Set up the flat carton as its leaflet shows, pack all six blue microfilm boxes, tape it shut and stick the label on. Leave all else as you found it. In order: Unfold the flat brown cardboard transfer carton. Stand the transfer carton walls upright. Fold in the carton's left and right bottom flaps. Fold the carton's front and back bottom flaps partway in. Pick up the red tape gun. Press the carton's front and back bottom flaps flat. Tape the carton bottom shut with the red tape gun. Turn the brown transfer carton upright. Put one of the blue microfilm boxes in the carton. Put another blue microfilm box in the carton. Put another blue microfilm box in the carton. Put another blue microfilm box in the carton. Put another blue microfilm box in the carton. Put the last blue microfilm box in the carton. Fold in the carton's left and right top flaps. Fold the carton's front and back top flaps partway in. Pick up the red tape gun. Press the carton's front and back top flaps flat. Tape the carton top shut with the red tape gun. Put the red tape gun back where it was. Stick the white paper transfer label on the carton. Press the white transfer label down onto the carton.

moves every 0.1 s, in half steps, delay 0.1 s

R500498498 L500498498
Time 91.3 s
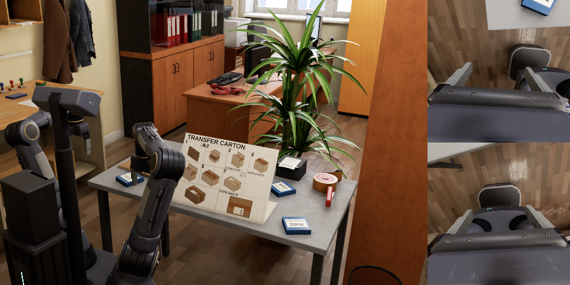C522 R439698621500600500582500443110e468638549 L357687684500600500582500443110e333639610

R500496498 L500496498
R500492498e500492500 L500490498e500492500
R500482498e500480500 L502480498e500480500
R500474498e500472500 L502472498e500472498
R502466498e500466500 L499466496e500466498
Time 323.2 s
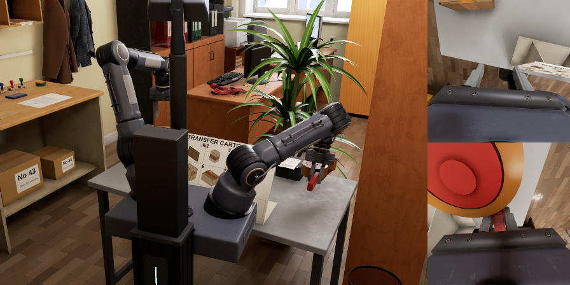C522 R610704652485594469591500458022e605616600 L450653700500600500595500469060e414573633

B517470527
B516472525
B514475522
B512478519
B511481517
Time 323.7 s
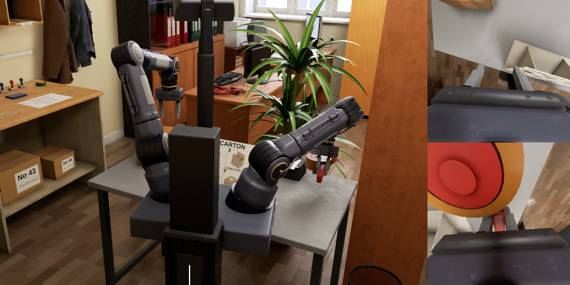C522 R620704670489594468595500468022e621616617 L455653701500600500598500479060e427573630

B510483515
B508486512
B506489510
B504492507
B502496504
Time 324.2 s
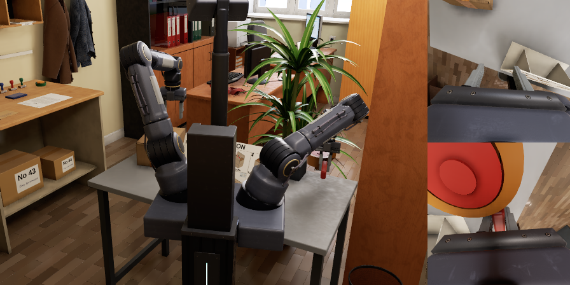C522 R624704679490594467596500473022e628616627 L458653701500600500599500485060e434573629

hold
hold
hold
hold
R503514487
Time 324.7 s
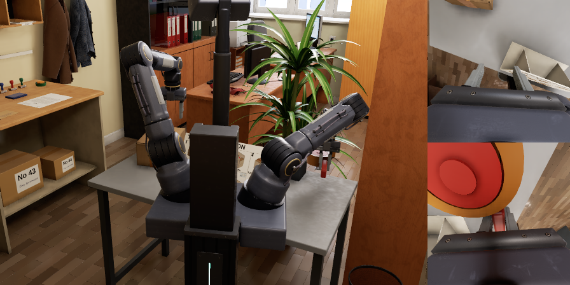C522 R624703680491594467596500473022e629616628 L458653701500600500599500485060e434573629

R511534475504502499500
R518552463506504499500
R521564456506504499500
R519574457506504499500
R515572466e522538487
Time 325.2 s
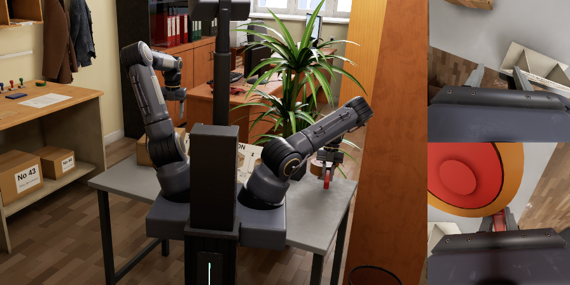C522 R628715673491595469596500471022e632619624 L458653701500600500599500485060e434573629

R508556482
R503536495504500499500
R500522498
R498516498502500500520
hold
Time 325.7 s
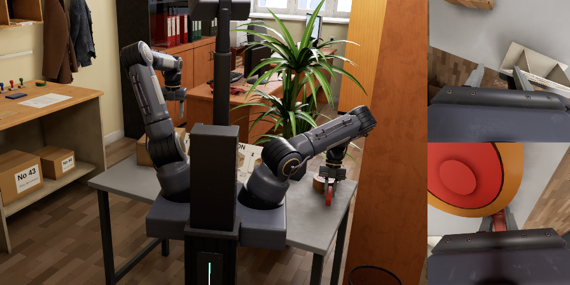C522 R630730668491595470595500470022e635626623 L458653701500600500599500485060e434573629

R498502498
hold
hold
hold
R500492498
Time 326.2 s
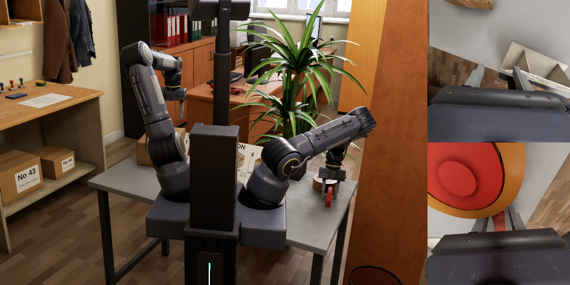C522 R630731669491595471595500470042e635627623 L458653701500600500599500485060e434573630

R500474498
R498452498
R498442498
R498442500500498500492
R491440506503492495500e489464488
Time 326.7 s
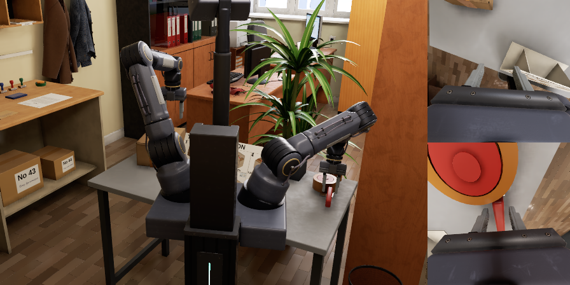C522 R630724669491595471595500470042e634621621 L458653701500600500599500485060e434573629

R483442514508484490500
R476462520511476487500
R473482525513472487500
R473492525513472485500
R473492525513472485500
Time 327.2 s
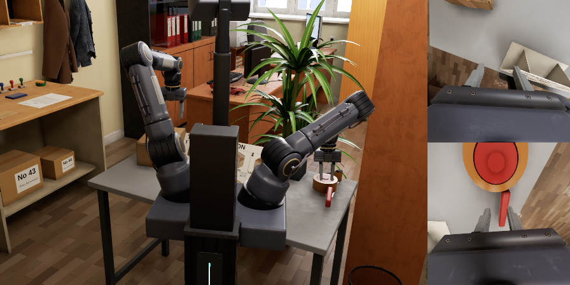C522 R625711673504598478599493487034e630611620 L458653701500600500599500485060e434573629

R471492525513472485500
R471492525513472485500
R471492525515470484500
R473492525513472485500e488492511
R471490527513472485500
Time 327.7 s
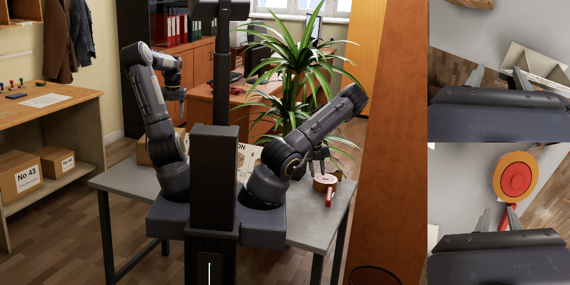C522 R618709680522597495597479512034e625606624 L458653701500600500599500485060e434573629

R469492527515470484500
R469490527515470484500
R471490525513472485500
R469490527513472485500
R469490527513472485500
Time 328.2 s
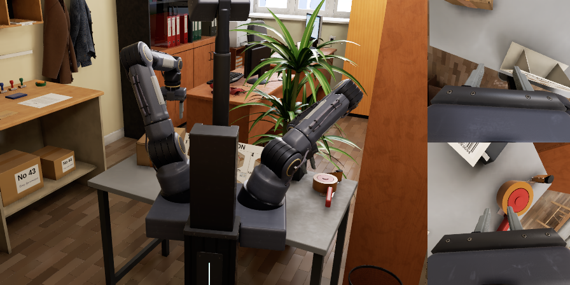C522 R610707688535592515586462534034e621603628 L458653701500600500599500485060e434574629

R469490527513472485500
R469490527515470484500
R469490526515470484500
R467490526513472485500e496510519
R467490528513472485500
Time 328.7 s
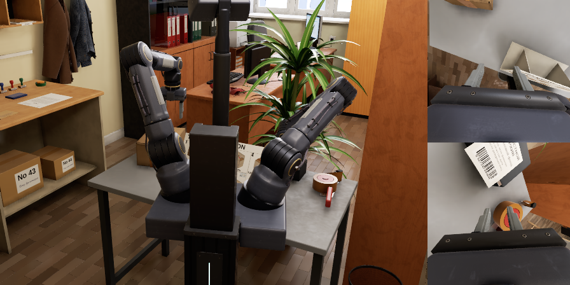C522 R601705696541583537567445549034e617603633 L458653701500600500599500485060e434574629

R467490528515472484500
R467488526515472484500
R466490524513472485500
R467494526513470485500
R467502526513472487500
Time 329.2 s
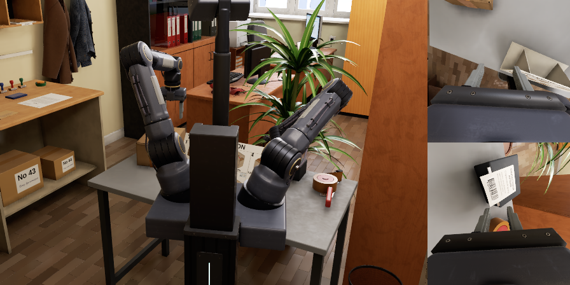C522 R592702704540571558543430556034e615606638 L458653701500600500599500485060e434573629

R477522515508482492500
R493540504503494497500
R500528500
hold
R499498496
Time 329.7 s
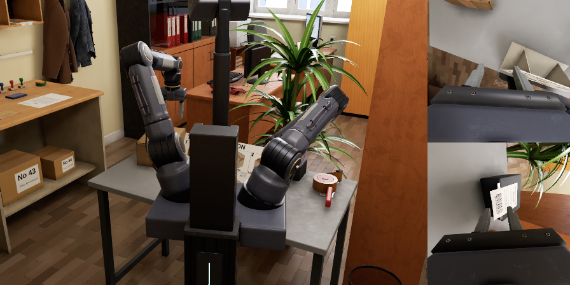C522 R587708708535564568530424557034e615614645 L458653701500600500599500485060e434573629

hold
hold
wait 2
R502498500
hold
hold
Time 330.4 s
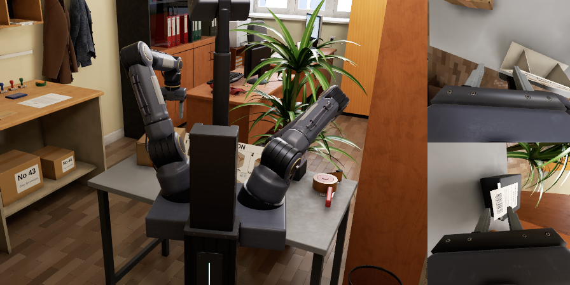C522 R588708708535565568531424557034e615614644 L458653701500600500599500485060e434573629

hold
R501518506502500498500
R504532516
R507526521
R510510518
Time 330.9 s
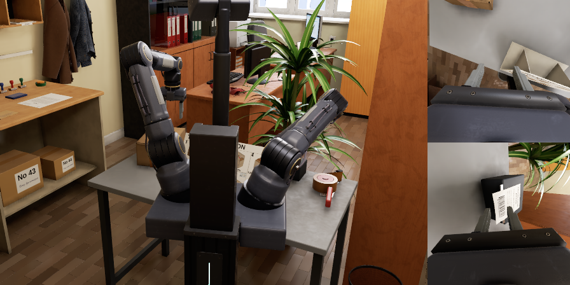C522 R588713711536564568530423556034e615617647 L458653701500600500599500485060e434573629

R509500510
hold
hold
R498498498500500500466
hold
hold
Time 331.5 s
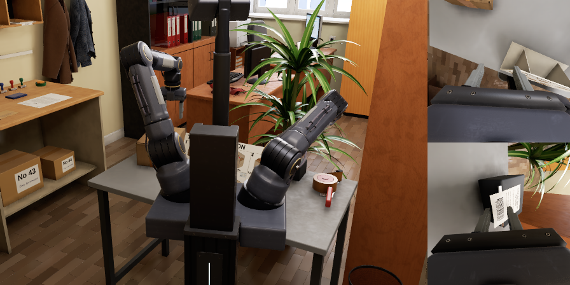C522 R590714713536564568530423556034e615619647 L458653701500600500599500485060e434573629

hold
hold
hold
R499506494498500500500
hold
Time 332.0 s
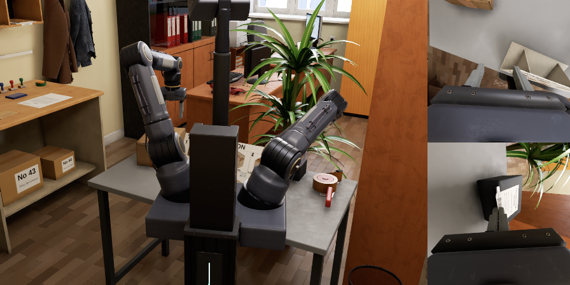C522 R590713713537563568530422556000e615618647 L458653701500600500599500485060e434573629

hold
R499502494
R499498496
R500492498
R503480503
R509468512
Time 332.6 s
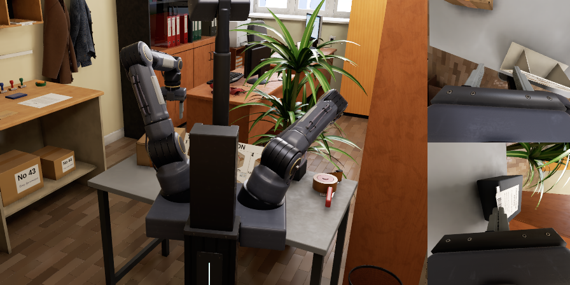C522 R590712713536564568530423556000e615618647 L458653701500600500599500485060e434573629

R513460522
R516454527
R516444527e497466478
R514440527
R514436527
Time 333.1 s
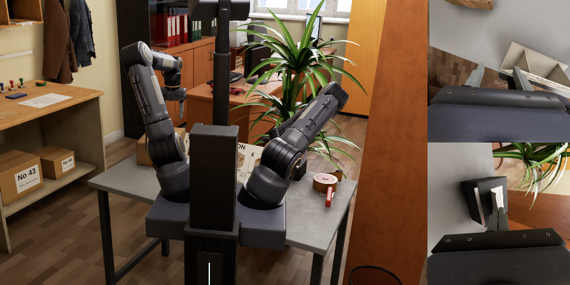C522 R593702719536564568530423557000e614609642 L458653701500600500599500485060e434573629

R511434520
R507426513 L498500498500498500476
R497436507500498500500 L496502501498494498500
R486446509500494500500 L493506506495488495500
R453466521500484500500 L488508509490482492500
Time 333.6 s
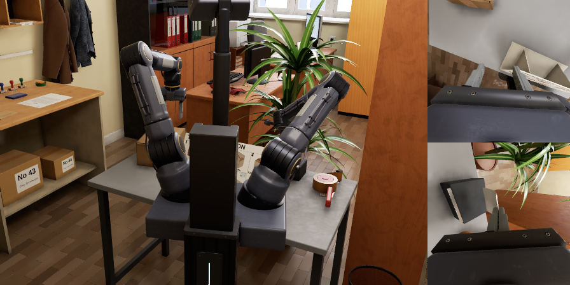C522 R595683725536564568530423557000e610597635 L458653702500600499599500487052e434573630

R421482532500472500500 L484512512488478492500
R407492533500466498500e489512525 L483512514488474492500
R404494530500464500500 L485512514488474491500
R403494526500464500500 L485512514488474491500
R401494524502464500500 L485512514488474491500
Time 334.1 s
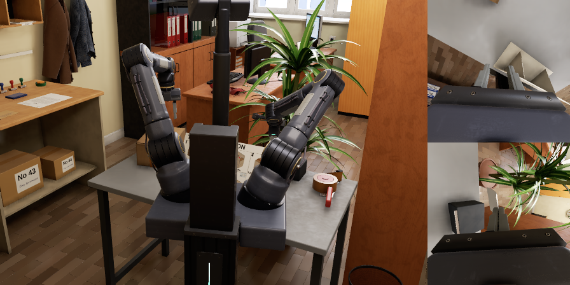C522 R575678733518564574514423563000e607597639 L454656706509599489599492509036e434577637

R402494520502466500500 L485512514488474491500
R403494516500466500500 L485512514488474491500
R403492514500464500500 L485512514486474493500
R402494510500464502500e480514527 L485512514486474493500
R405494505500466502500e480514527 L485512516488474491500
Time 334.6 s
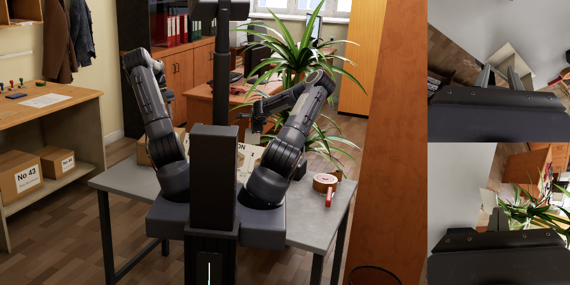C522 R547677739492564576492423564000e600599646 L450660710522596480592486535036e432582646

R404494501500464500500e473512527 L485512516488474491500
R405494499500464500500e471510525 L485510514488474491500
R406494495500464500500e468510524 L487510515488474491500
R410494492500466500500e470512523 L487510515488474491500
R409494488500464500500e473518527 L487512515488474491500
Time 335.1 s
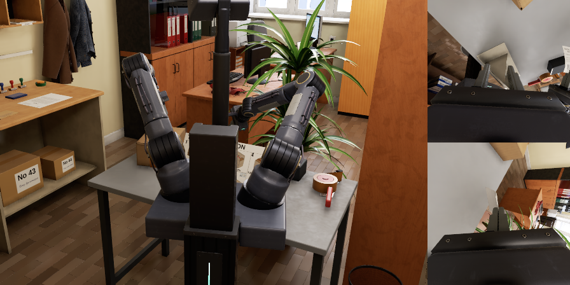C522 R521676740467564569472423558000e593602653 L446663715535590476579484559036e430588653

R413494485500464500500e481526527 L486512518488474492500
R414494483500464500500e491542531 L487510517486474493500
R417494480500466500500e495554534 L487510515488474491500
R423494476500466500500 L487510515488474491500
R424494472500464500500 L485510516488474491500
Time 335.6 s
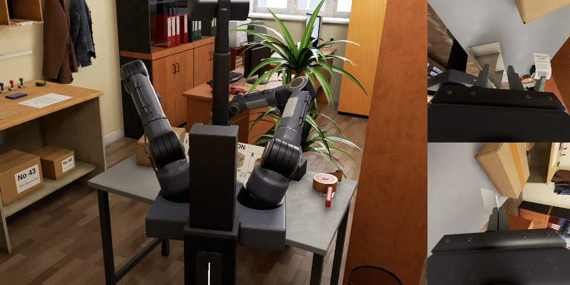C522 R496675736447565554454424546000e588611661 L441667720549584476561487579036e426596660

R426494472500464502500 L486510518488474491500
R427494469502464502500 L486510518488474491500
R431494468502464500500 L487510517488474492500
R433494466500464500500 L487510517488474492500
R439494465500466500500 L489510517488476491500
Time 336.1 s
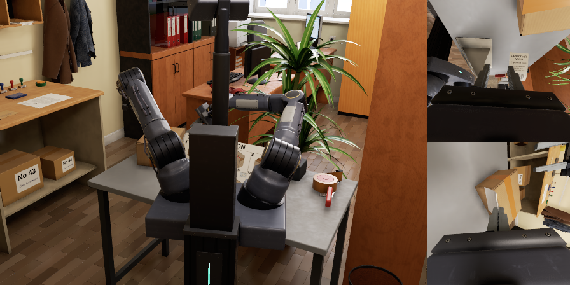C522 R478674729433565536443424530000e583626669 L437670725561577479541493591036e422604665

R454494469500472500500 L491508512490480492500
R466494475500478502500 L494504510493484495500
R485496487500488502500 L497500505
R497498495
L502498498500500500500
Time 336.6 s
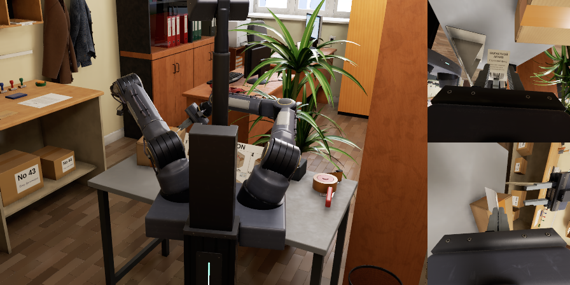C522 R464673722425564517437424514000e575634672 L434672729569571484522500597036e420610667

hold
hold
hold
R503498497 L505496497
L507496496
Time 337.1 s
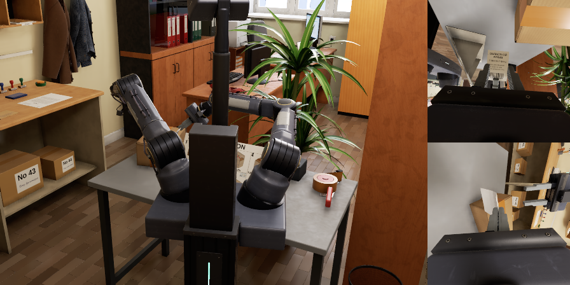C522 R464673722425564516437424514000e575634672 L434672729569571484522500598036e420610667

hold
hold
hold
hold
B499503498
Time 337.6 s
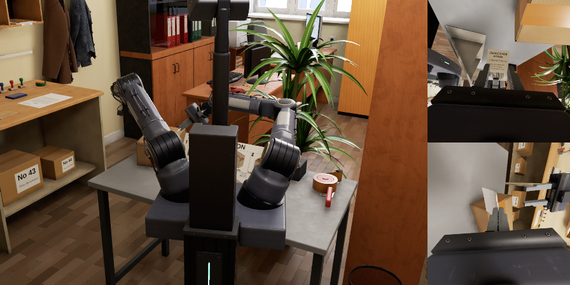C522 R464673722425564516437424514000e575634672 L435672729569571484522500597036e420610667

B497508495
B495512491
B494516489
B492520486
B491524484
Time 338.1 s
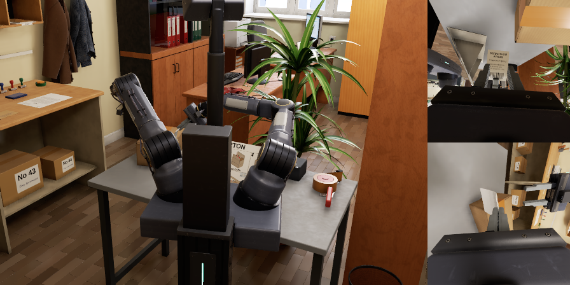C522 R462673722426564518437423515000e572634670 L433672730569571483525500597036e417610668

R502498498 B490528481
B488532478
B486535476
B485539473
B485542471
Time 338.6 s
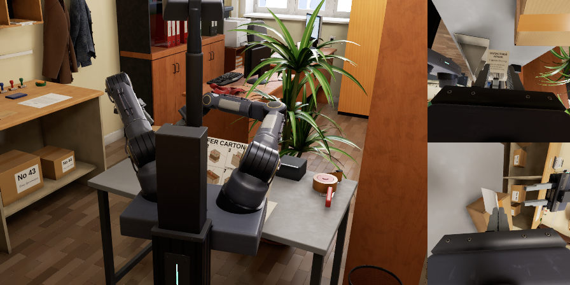C522 R456673722427564524439423520000e562634661 L428672732567571477532500595036e407610671

B484546469
B482549467
B481552465
B480555462
B480556461
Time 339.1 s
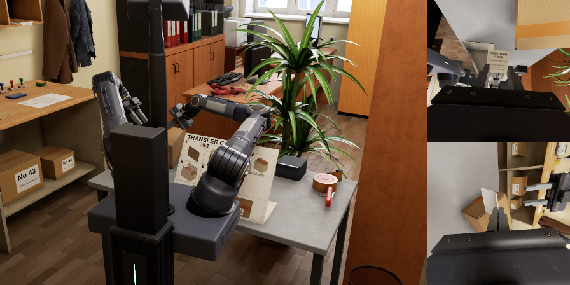C522 R447673722431564533442423527000e544634649 L420672736564571469544500590036e391610678

B480558460
B479561459
B478563458
B477564456
B477565455
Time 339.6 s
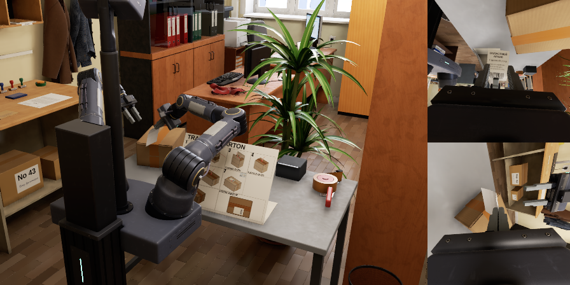C522 R434673725437564543447424536000e519635637 L410672743558571459557500582036e373610690

B476569453
B477568454
B476569453
B476570452
B476570453
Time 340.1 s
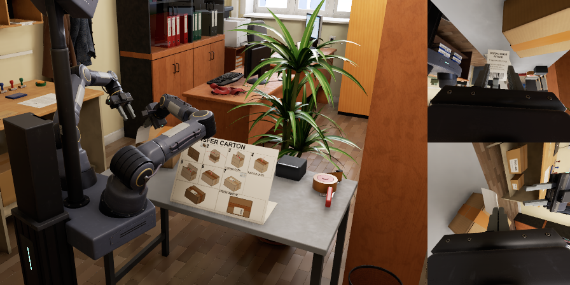C522 R422673730446564554454424545000e489635629 L401672752550571450571500570036e355610707

B475571452
B476568453
B476569452
B476569453
B477567455
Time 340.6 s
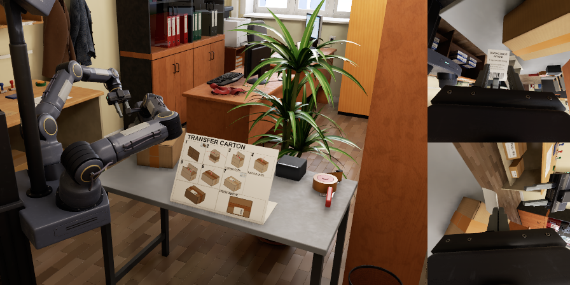C522 R410673738457564563463423553000e458635625 L394672763540571441583500556036e340610727

B477566455
B478563457
B478562458
B478560459
B479558460
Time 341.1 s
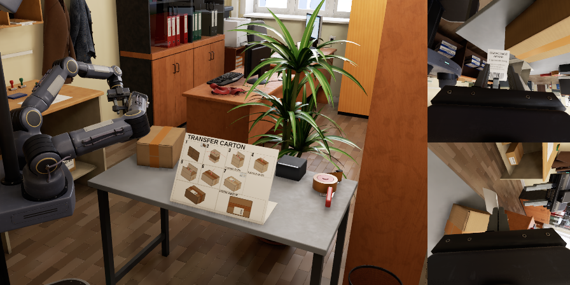C522 R401673746467564569472424558000e428635628 L388672773530571436590500543036e329610748

B480556461
B481554464
B482549467
B483547467
B484544470
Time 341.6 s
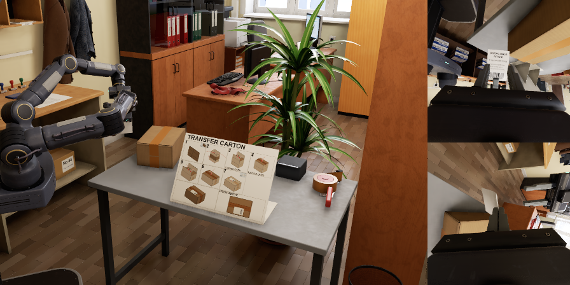C522 R393673755477564573481424561000e403635634 L385672784521571432596500529036e323610767

B485541473
B487536475
B488532477
B489529480
B490526483
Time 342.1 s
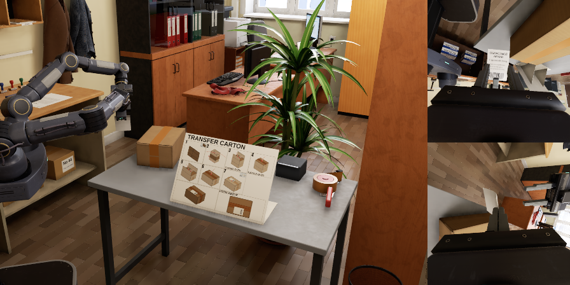C522 R389673762486564575488424563000e387635640 L384672792512571430598500518036e321610781

B492521485
B494517488
B495513491
B497509494
B498505496
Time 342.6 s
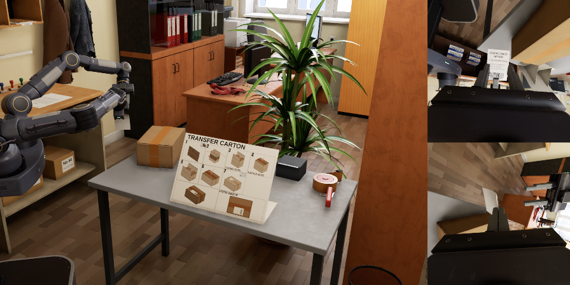C522 R387673766490564576491424564000e378635644 L384672796509571430599500512036e320610788

B500504497
B504510492
B509522483
B514535473
B518545466
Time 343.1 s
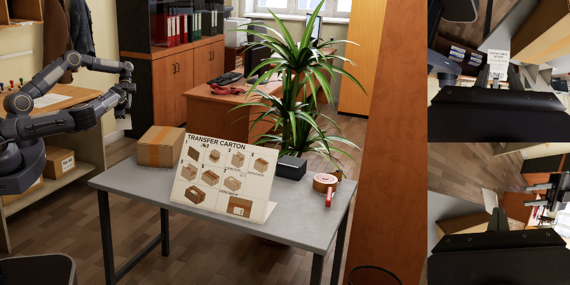C522 R390672767493564576493423564000e377635647 L388672797507571430600500509036e324610793

B520551461
B523556456
B523556456
B522554457
B521550460
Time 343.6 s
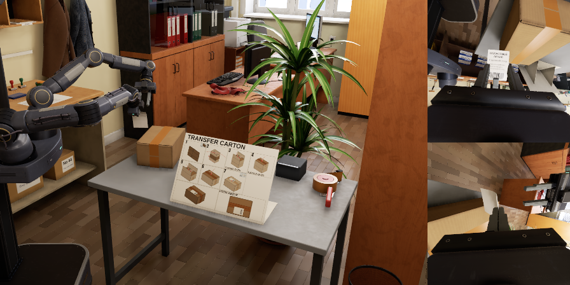C522 R409673779504565576503424564000e378635661 L411672809496571429600500494036e347610813

B517542467
B513533475
B508520484
B503508493
hold
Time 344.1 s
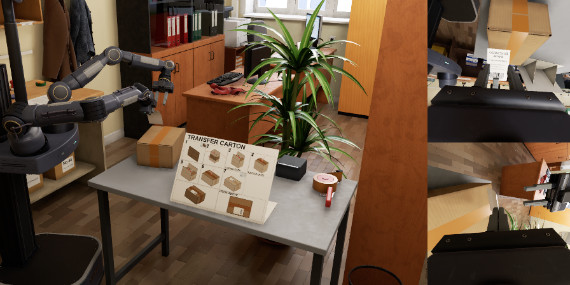C522 R424673785512565575510424564000e380634670 L430672814488571430599500483036e367609825

hold
hold
hold
hold
hold
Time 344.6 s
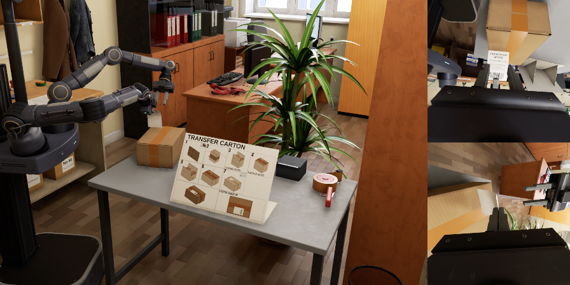C522 R424673784513564575511424564000e380634670 L430672814488571430598500483036e367610825

hold
R502508500 L498504490
R504520501500498500500 L498514480500498500500
R500530490 L497524470
R494536475 L494530462
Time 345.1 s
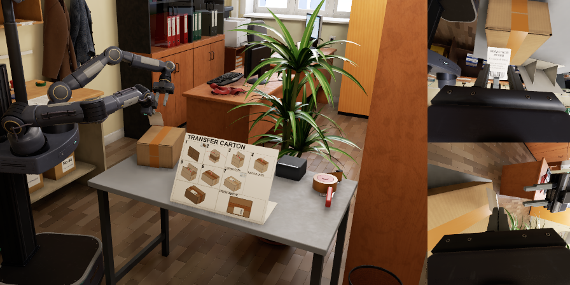C522 R425675785512565575510424564000e380636671 L430674812488571430599500483036e367609825

R492536463 L490532455
R492534457 L489532453
R491538453 L490530449
R492544455 L489528441
R492546463 L487522433
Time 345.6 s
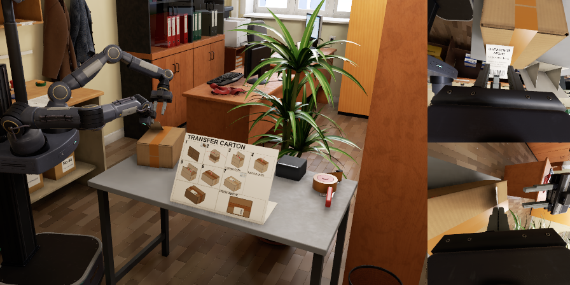C522 R424686775512564575510424564000e379641662 L429683800488571430599500483036e367607823

R493546469 L486522427
R495540477 L485524425
R496532484 L486524427
R495524489 L488524437
R496516493 L488526447
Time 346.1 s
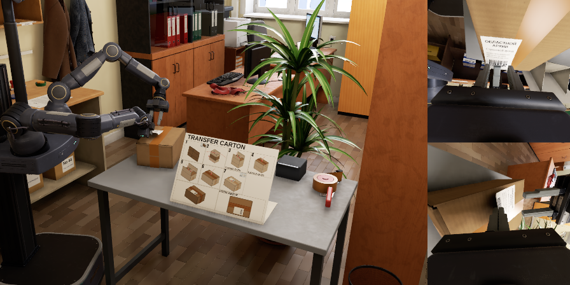C522 R423698768512564576510423564000e378648655 L425691781488571430599500483036e368604817

L491528461
R499502496 L494530475
L495528485
L497520495
L498510498
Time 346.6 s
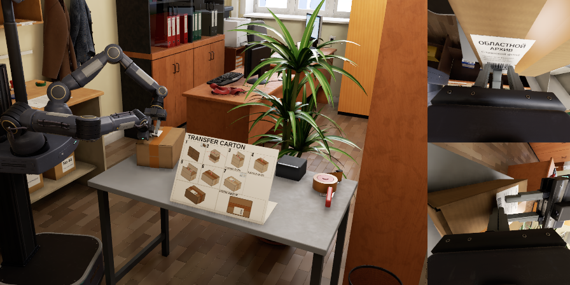C522 R423699767512564576510423563000e378649655 L424699771488571430599500483036e371606815

hold
L499504506
L502504516
L506504534
L507504548
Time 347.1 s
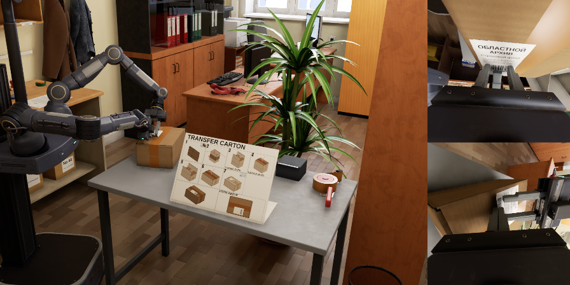C522 R423699767512564576510423563000e378649655 L424699772488570430599500483036e371607816

L506504554
L505504550
L505504548
R499502496498500498512 L503504542
L503504530
